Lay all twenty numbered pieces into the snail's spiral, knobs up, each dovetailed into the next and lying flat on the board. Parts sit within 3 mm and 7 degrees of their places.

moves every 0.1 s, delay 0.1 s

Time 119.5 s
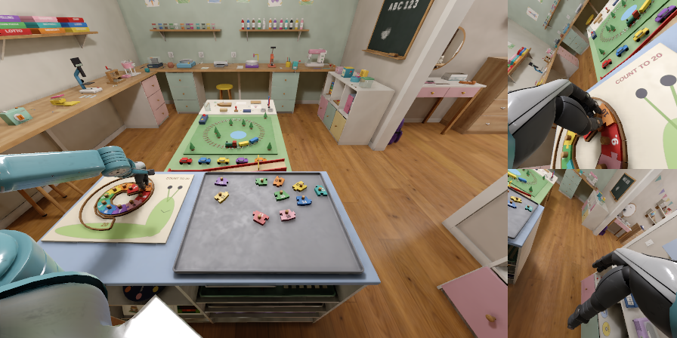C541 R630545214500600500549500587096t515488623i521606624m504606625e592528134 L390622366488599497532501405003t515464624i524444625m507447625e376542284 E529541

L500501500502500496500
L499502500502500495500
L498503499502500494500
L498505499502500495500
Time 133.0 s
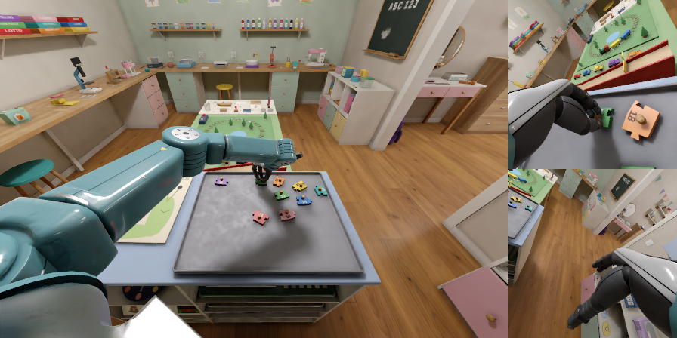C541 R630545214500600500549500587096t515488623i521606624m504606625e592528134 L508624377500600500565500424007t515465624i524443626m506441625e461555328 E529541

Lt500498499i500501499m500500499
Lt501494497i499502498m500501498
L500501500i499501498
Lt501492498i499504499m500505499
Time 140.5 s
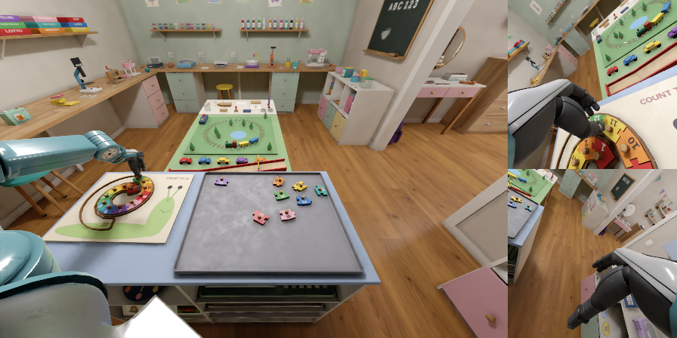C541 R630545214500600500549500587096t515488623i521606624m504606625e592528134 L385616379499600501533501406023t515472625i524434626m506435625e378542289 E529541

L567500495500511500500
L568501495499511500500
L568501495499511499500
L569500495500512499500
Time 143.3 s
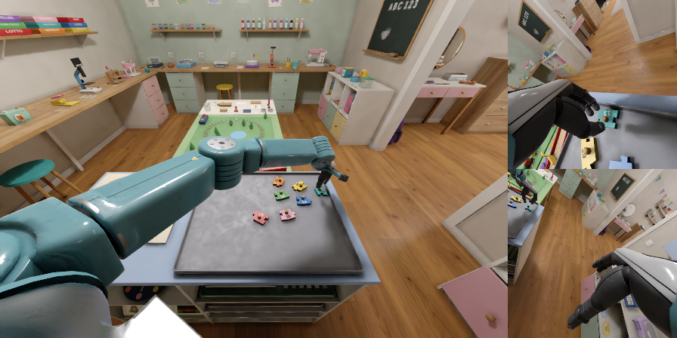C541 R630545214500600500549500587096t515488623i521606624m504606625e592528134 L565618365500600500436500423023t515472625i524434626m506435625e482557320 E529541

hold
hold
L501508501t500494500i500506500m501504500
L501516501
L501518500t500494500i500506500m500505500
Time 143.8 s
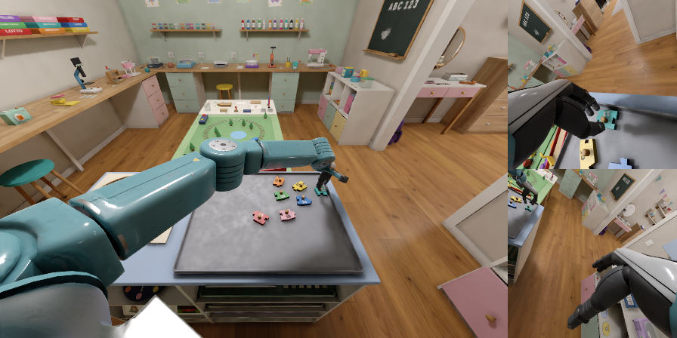C541 R630545214500600500549500587096t515488623i521606624m504606625e592528134 L565619365500600500436500423021t515471625i524435626m506435625e483558319 E529541

L500513500t500495500i500506500m500505500
L500507500t500495500i500506500m500505500
Lt500495500i500506500m500505500
Lt500495500i499507500m500505500
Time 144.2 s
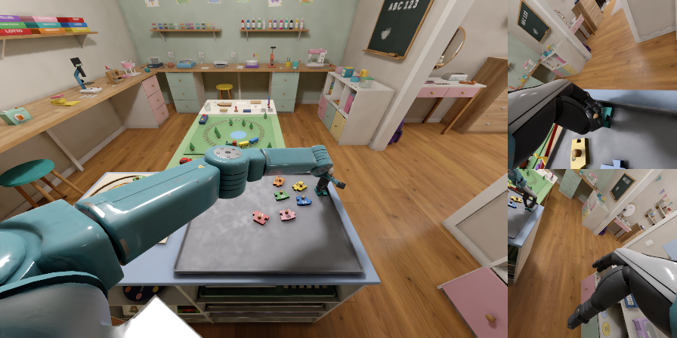C541 R630545214500600500549500587096t515488623i521606624m504606625e592528134 L565625365500600500436500423007t515464625i524443626m507442625e485561317 E529541

Lt500497499i499502499m500501499
L500501500t501493497i498503498m500502498
Lt501492497
hold
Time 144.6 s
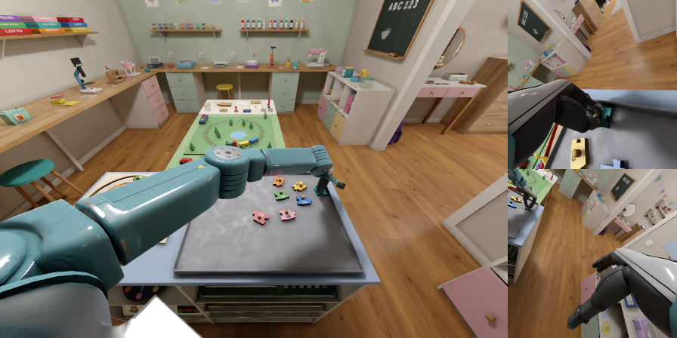C541 R630545214500600500549500587096t515488623i521606624m504606625e592528134 L565625365500600500436500423004t515463625i524445626m507443625e485561317 E529541

L500495500t501494498m499503499
L499486500i500504499
L491477502500498500500
L477473502500495501500
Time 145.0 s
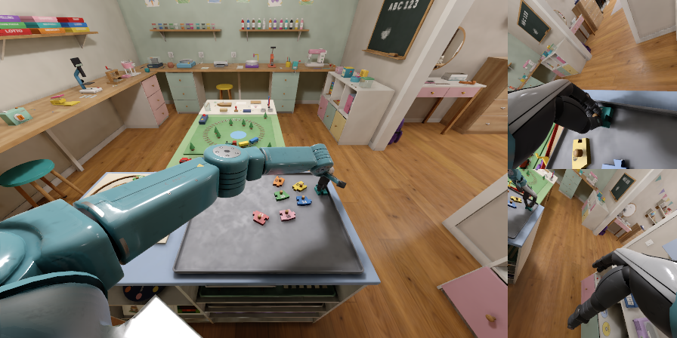C541 R630545214500600500549500587096t515488623i521606624m504606625e592528134 L565623365500600500436500423004t515462624i524444626m506443625e484560318 E529541

L460479504499491502500e458484523
L445488505499487502500e448487522
L435497506499485502500e443492518
L432499506499484501500e442495512
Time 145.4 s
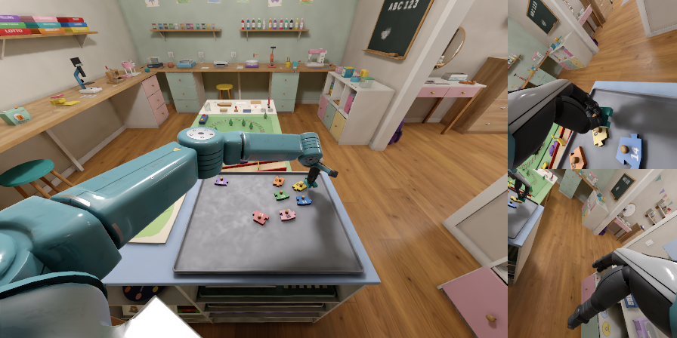C541 R630545214500600500549500587096t515488623i521606624m504606625e592528134 L550614366498600500446499416003t515462624i524446626m506443625e468554326 E529541

L431500506499484502500e444496507
L431501506499484502500e447496503
L431501506499484502500
L432500506499484502500
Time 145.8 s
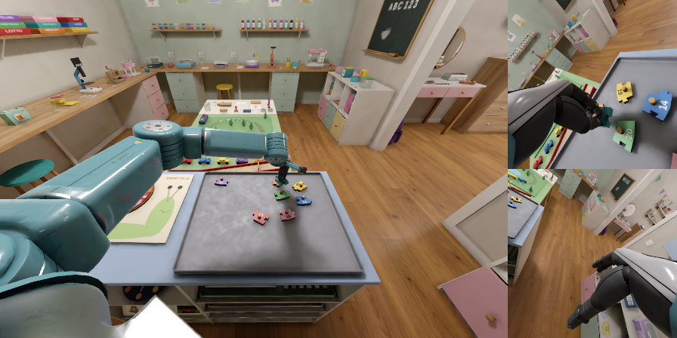C541 R630545214500600500549500587096t515488623i521606624m504606625e592528134 L522614368497600499466498406003t515462624i524446626m506443625e444552330 E529541

L432500506499484502500
L432501506498484502500e453494489
L431501506498485502500t499495498m500504498e454493486
L432500506499485502500e457494484
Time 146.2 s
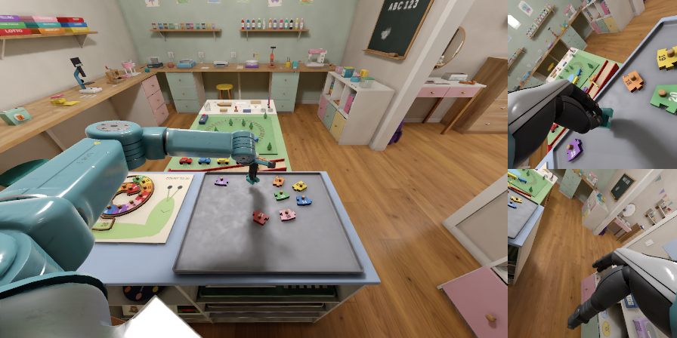C541 R630545214500600500549500587096t515488623i521606624m504606625e592528134 L494614371496600497488497401002t516462624i524447625m506442625e423551327 E529541

L432500506499484502500e460495482
L432500506498484502500e461495479
L432500506498484501500e464495478
L432501506499484501500e467495477
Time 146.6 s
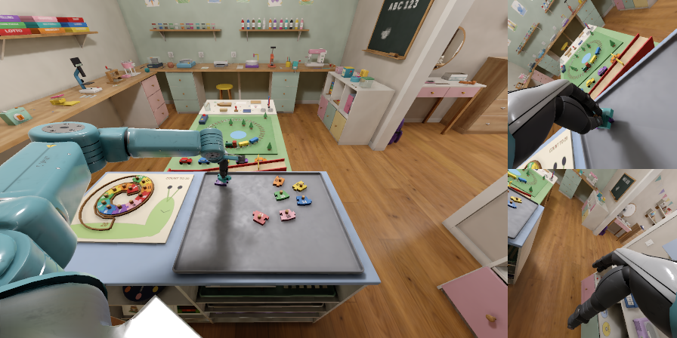C541 R630545214500600500549500587096t515488623i521606624m504606625e592528134 L465614373495600494511495401002t516462624i524447625m506443625e406548319 E529541

L433500506499484501500e471495477
L432500506499485502500e474493478
L432500506499485502500t498495499i499501499
L432500506498484501500
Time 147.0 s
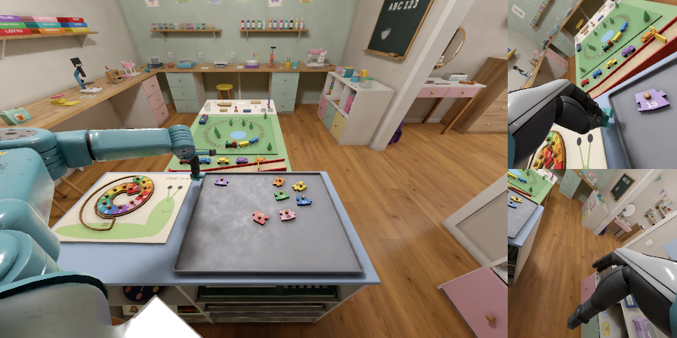C541 R630545214500600500549500587096t515488623i521606624m504606625e592528134 L433614376495599491535494407002t516462624i524447625m506443625e391545307 E529541

L432500506498484501500
L432500506499484501500
L432500506499484501500
L432499506499484501500
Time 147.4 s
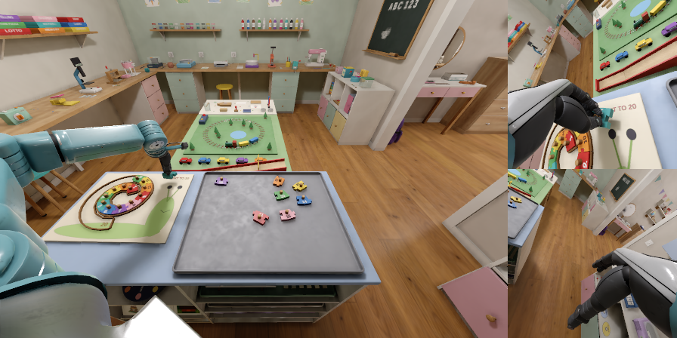C541 R629545214500600500549500587096t515488623i521606624m504606625e592528134 L405614378497599488556492418002t515462624i523447625m506442625e385544301 E529541

L433500506499485501500
L435500506499485501500
L441501506499487500500
L450504505499489501500
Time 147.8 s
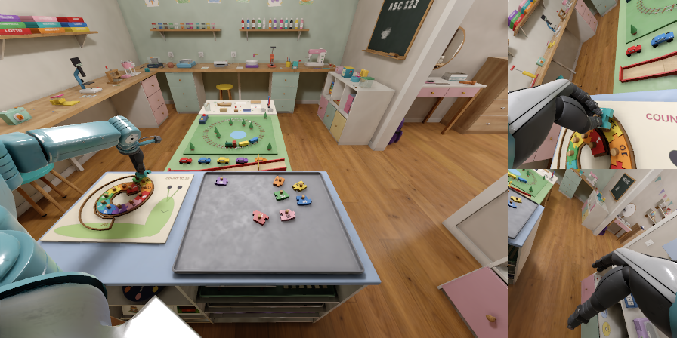C541 R629545214500600500549500587096t515488623i521606624m504606625e592528134 L378614380499599485573490432002t515462624i523447625m506442625e385545301 E529541

L464508503499492501500
L479512502499495501500
L491511501
L498506501
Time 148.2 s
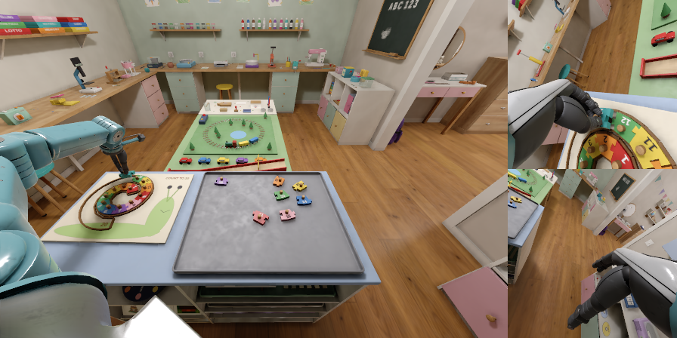C541 R629545214500600500549500587096t515488623i521606624m504606625e592528134 L364617381501599483579489440002t515462624i523447625m506442625e388547304 E529541

hold
L500500500
hold
L500501500t498495498i500501500
L501502500501502500500
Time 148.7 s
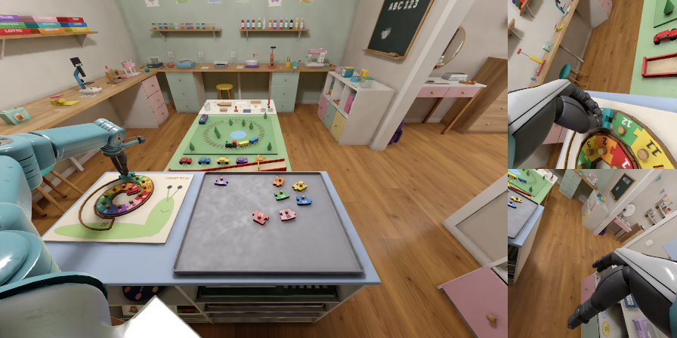C541 R629545214500600500549500587096t515488623i521606624m504606625e592528134 L364618381500599483579490440002t515462624i524447625m506442625e388547304 E529541

L502504500503504500500
L501504499503504500500t499497499i500499500m501503498
L500504499
L502503500500501500500
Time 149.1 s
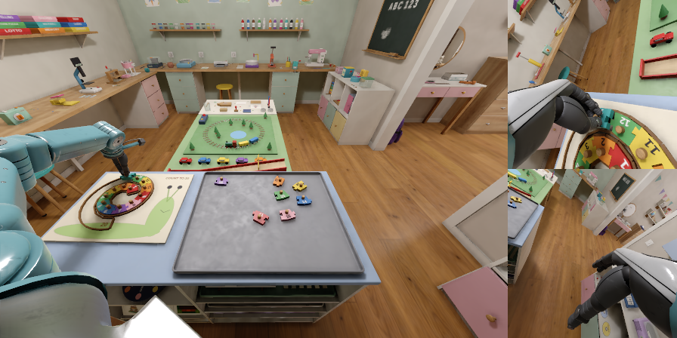C541 R629545214500600500549500587096t515488623i521606624m504606625e592528134 L364620381500599486577492437002t514462624i524447625m506442625e387546303 E529541

L504502501500501500500m500505498
L503501500500502500500
L500501499
L499500497
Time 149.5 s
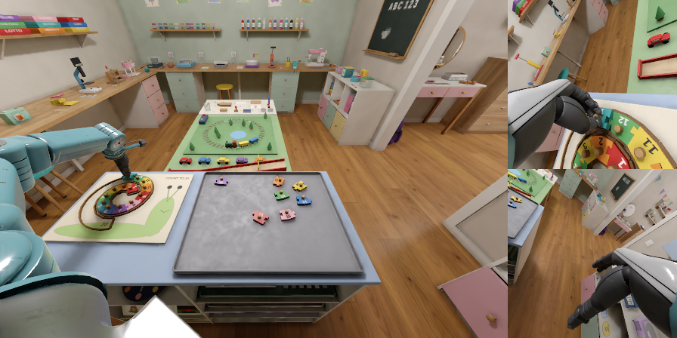C541 R629545214500600500549500587096t515488623i521606624m504606625e592528134 L365620381499599486576492435004t514462624i524445625m507442625e387547302 E529541

L500500497
L500501498
L499502499500501499500
L499502499503501498500
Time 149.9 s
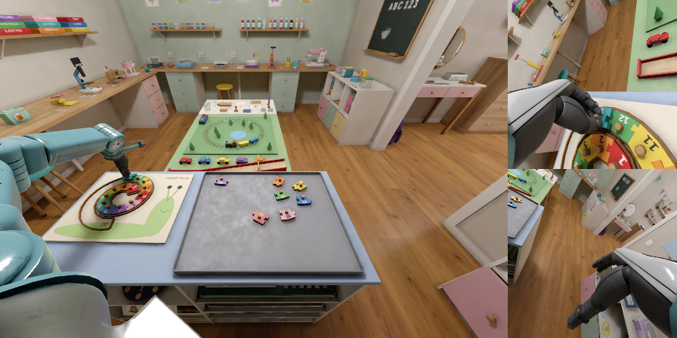C541 R629545214500600500549500587096t515488623i521606624m504606625e592528134 L365620380499599486575492435004t514463624i524445625m507442625e386546301 E529541

L499502499506500498500
L499502500506500498500
L499502501504501500500t501496499i500501500m499503499
L500502500504501501500
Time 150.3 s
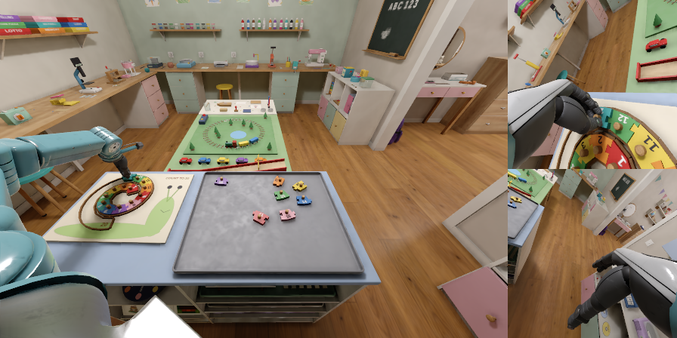C541 R629545214500600500549500587096t515488623i521606624m504606625e592528134 L365621381502600493575494434004t514463624i524445625m507443625e384545299 E529541

L501502500505500501500
L500503499506500501500t501494498
L501504498506500501500
L501505497504500501500t501493498i499503499
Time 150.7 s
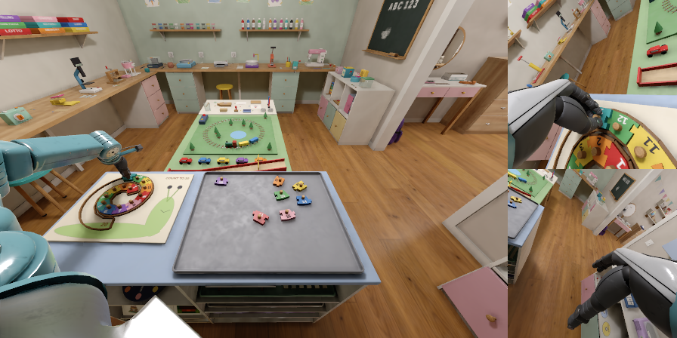C541 R629545214500600500549500587096t515488623i521606624m504606625e592528134 L365622381500600500574501433004t515463624i524446625m506443625e382545296 E529541

L501506498m500503499
L501506499
L501506499500501500500
hold
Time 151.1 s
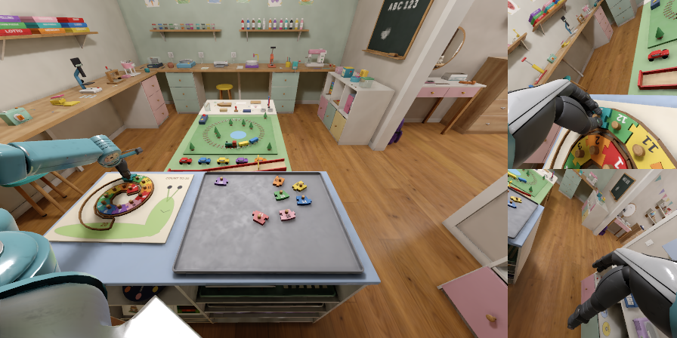C541 R629545214500600500549500587096t515488623i521606624m504606625e592528134 L365622380499600504574503433003t515463624i524446625m506443625e381544295 E529541

hold
L500503500
L499500501
L499494502
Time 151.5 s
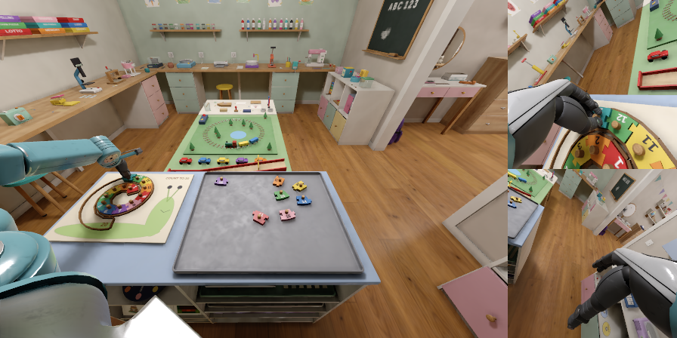C541 R629545214500600500549500587096t515488623i521606624m504606625e592528134 L365622380499600504574504433003t515463624i524446625m506443625e381544295 E529541

L499489502499499500500
L499490503495498500500
L498494503490498500500
L499498504488498500500
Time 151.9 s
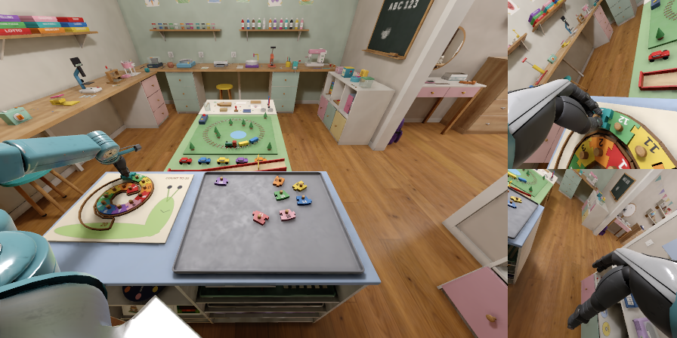C541 R629545214500600500549500587096t515488623i521606624m504606625e592528134 L365619381499600501575502434003t515463624i524446625m506443625e382544295 E529541

L499498504489497500500
L500498502493498500500
L500499501
hold
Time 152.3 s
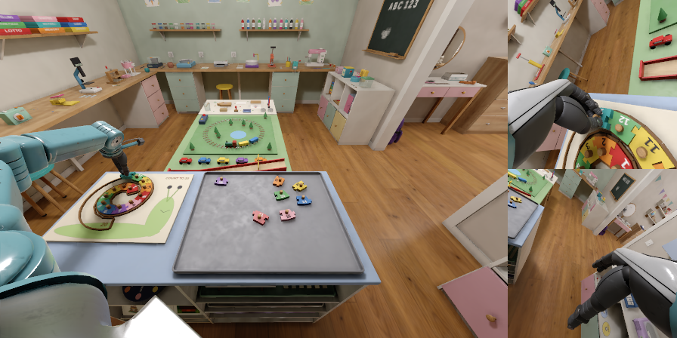C541 R629545214500600500549500587096t515488623i521606624m504606625e592528134 L364618381500599486577492436003t515463624i524446625m506443625e386546302 E529541

L500500500500500500500
hold
L499501500500498500500
L499502501501495501500
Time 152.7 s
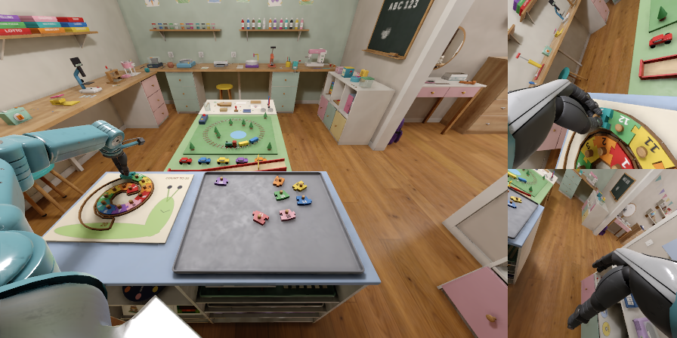C541 R629545214500600500549500587096t515488623i521606624m504606625e592528134 L364618381500599486577491437003t515463624i524446625m506443625e387546302 E529541

L499504502501494502500
L500505501
L501504501
L503503501500502500500
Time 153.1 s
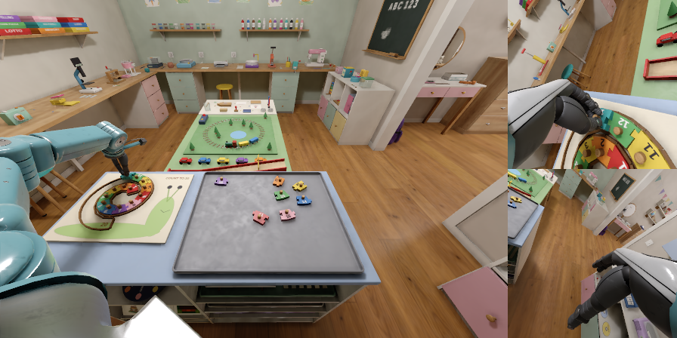C541 R629545214500600500549500587096t515488623i521606624m504606625e592528134 L364619382499599487581493441003t514463624i524447625m506443625e388547304 E529541

hold
L502502500500502500500
L502502500500502500500
L502502499
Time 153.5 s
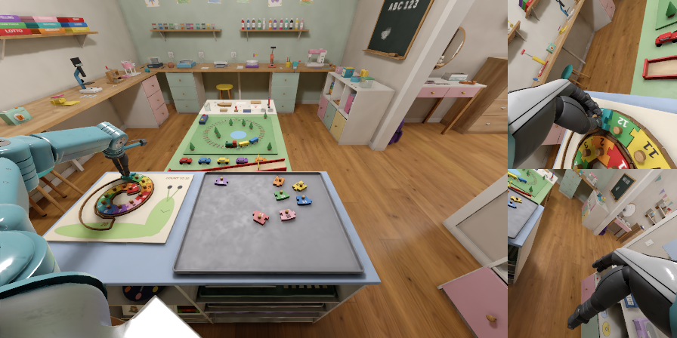C541 R629545214500600500549500587096t515488623i521606624m504606625e592528134 L364620381498599487580493440003t514462624i523447625m506442625e387547303 E529541

L502502499
L501503499t501496499
L500503499502500499500m500504498
L499503498504500497500t501495499
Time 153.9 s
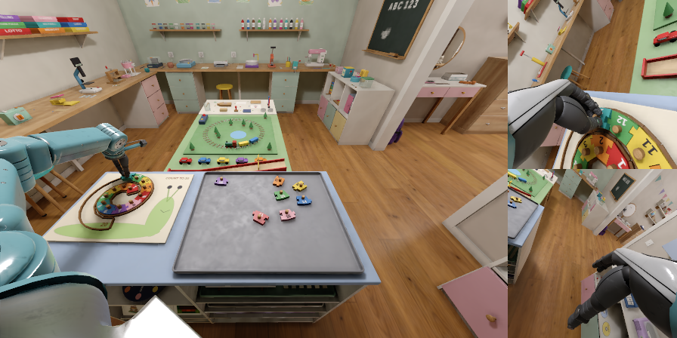C541 R629545214500600500549500587096t515488623i521606624m504606625e592528134 L365621381498599487579493439003t515463624i523447625m506442625e387547302 E529541

L500503498506500497500
L500503499505501499500
L500502500504501501500
L500502500504500501500
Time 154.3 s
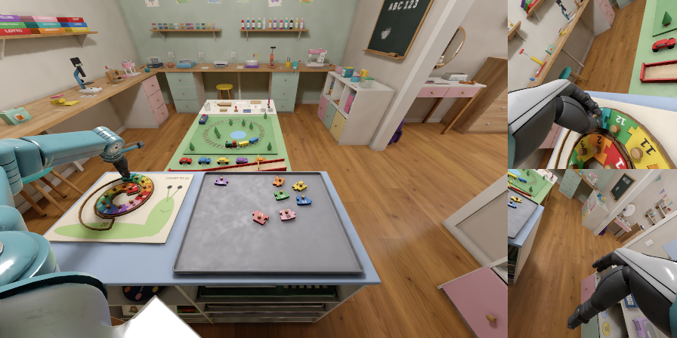C541 R629545214500600500549500587096t515488623i521606624m504606625e592528134 L365621381501600494579495438003t515463624i523447625m506443625e385546300 E529541

L500503500505500501500
L501504498506500502500
L501505498506500502500
L501507498
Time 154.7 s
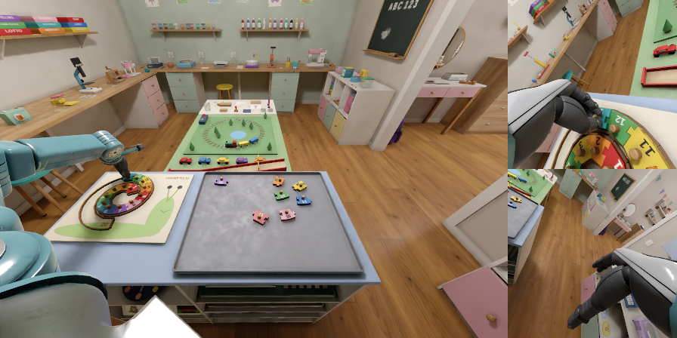C541 R629545214500600500549500587096t515488623i521606624m504606625e592528134 L365622380498600502579502438003t515463625i523447625m506443625e382545297 E529541

hold
L500504499
L500504500500500500500t500493498
hold
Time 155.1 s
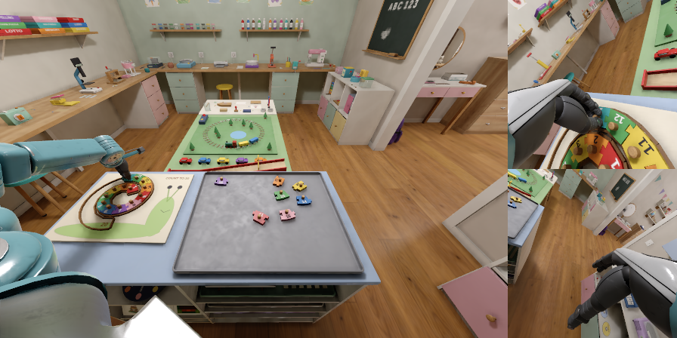C541 R629545214500600500549500587096t515488623i521606624m504606625e592528134 L365623380498600504579504438003t515464625i523448625m506443624e382545296 E529541

hold
L500502500
L499499501
L499493502
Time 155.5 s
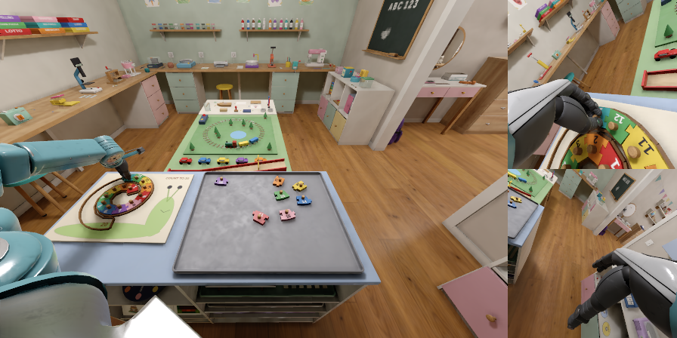C541 R629545214500600500549500587096t515488623i521606624m504606625e592528134 L365623380498600504579504438003t514464625i523448625m506443624e382545296 E529541

L498487503499500500500
L498488504495499500500
L498494504490498500500
L499498505488498500500
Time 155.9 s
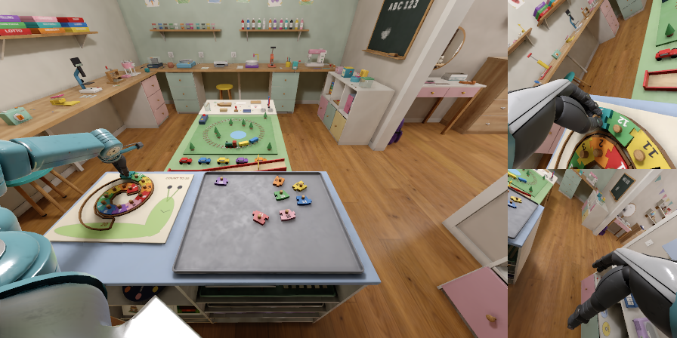C541 R629545214500600500549500587096t515488623i521606624m504606625e592528134 L364619381498600497579500439003t514463625i523447625m506443625e384545298 E529541

L499498504489498500500
L500498502493499499500
hold
L499499501
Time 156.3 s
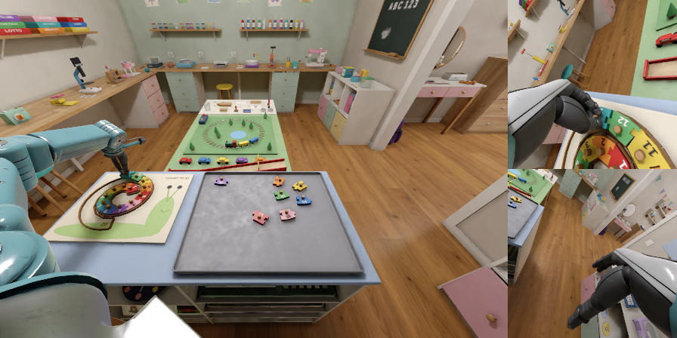C541 R629545214500600500549500587096t515488623i521606624m504606625e592528134 L364618381499599486580492441003t514464625i523447625m506443625e387547303 E529541

hold
hold
L498500501497497499500e508498510
L497500503493495498500
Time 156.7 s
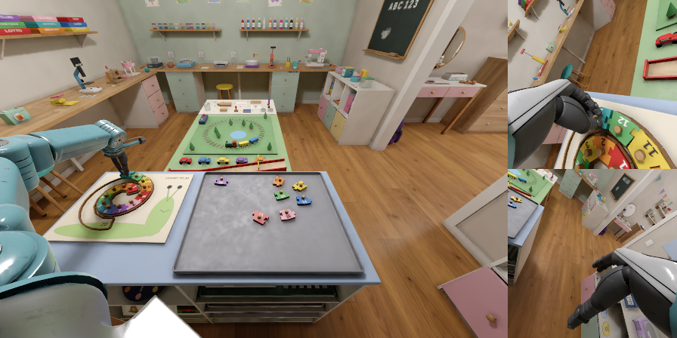C541 R629545214500600500549500587096t515488623i521606624m504606625e592528134 L364619382500599486580492441003t514464625i523448625m506443625e388547303 E529541

L497498504491495497500
L497500503491496497500
L498501502
L500503501
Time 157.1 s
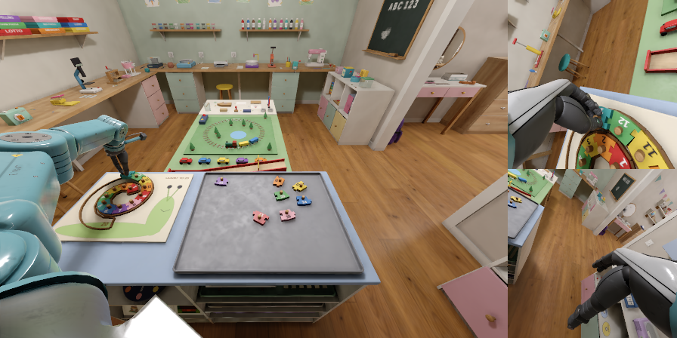C541 R630545214500600500549500587096t515488623i521606624m504606625e592528134 L363619383505597475584482448004t514464625i523448625m506443625e396549312 E529541

L500504500
L500505500
L502504500
L504502500500501500500
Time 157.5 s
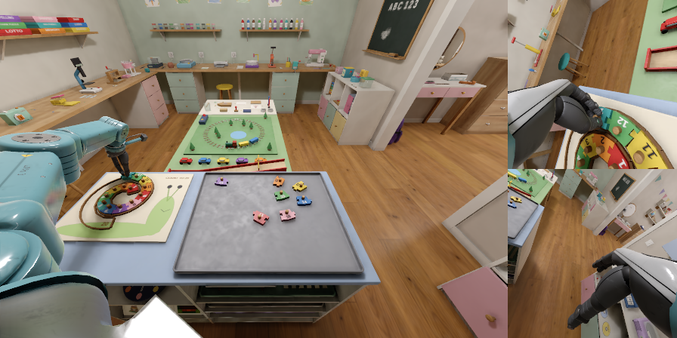C541 R630545214500600500549500587096t515488623i521606624m504606625e592528134 L364621383505597474584482448003t514463625i523447625m506443625e398550313 E529541

L502500499500502500500t501494498i500500499m500503499
Lt501495498i500499500m500502499
L500500498
L500500498i500501500m500503499
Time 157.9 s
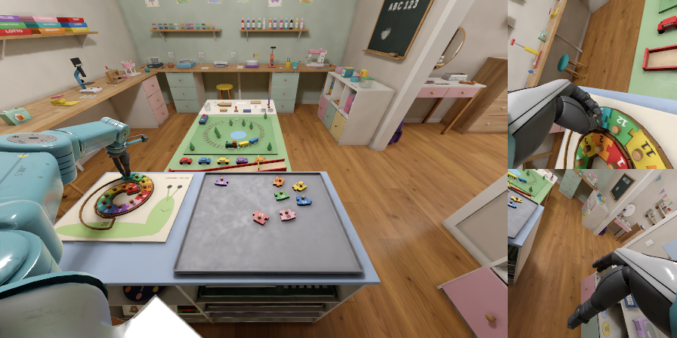C541 R630545214500600500549500587096t515488623i521606624m504606625e592528134 L364621382504597474583482447004t515463624i524446625m506442625e397550312 E529541

L499501498
L499502499
L499502498503500498500
L500502496506500497500
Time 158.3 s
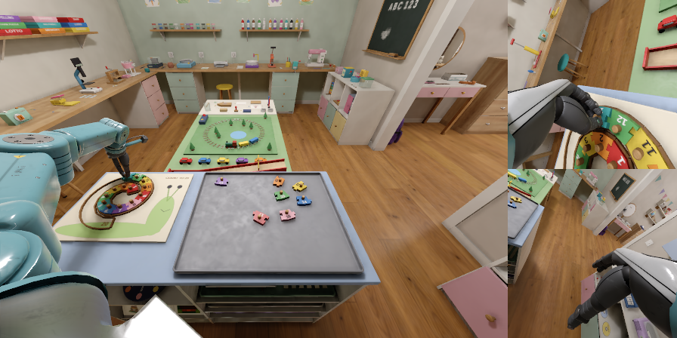C541 R630545214500600500549500587096t515488623i521606624m504606625e592528134 L364622382505597476582482446004t515463624i524446625m506442625e395550311 E529541

L500501497506500498500
L501501500504500500500
L501501501504500501500
L501501500505499501500
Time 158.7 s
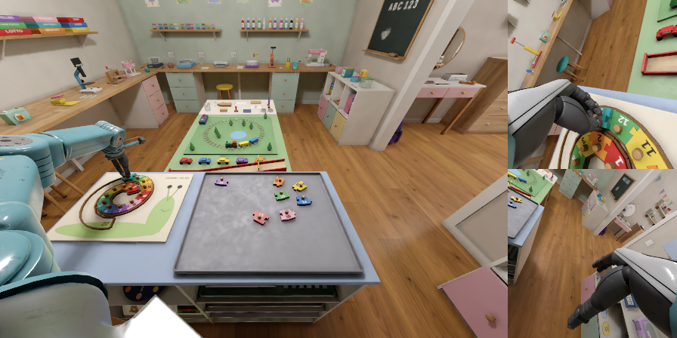C541 R630545214500600500549500587096t515488623i521606624m504606625e592528134 L364622381506598483582485445004t515463624i524446625m506442625e391548307 E529541

L500502498506499501500
L501503497506500501500
L501505497504500501500
L502505498
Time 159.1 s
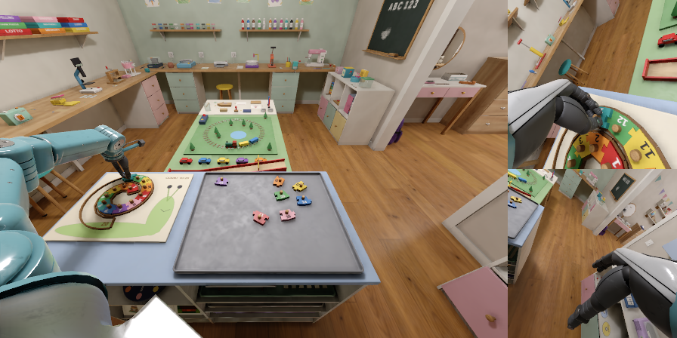C541 R630545214500600500549500587096t515488623i521606624m504606625e592528134 L364623381504599491583491445004t515463624i524446625m506442625e387547303 E529541

L502504499501500500500
hold
hold
Lt500497499m500502499
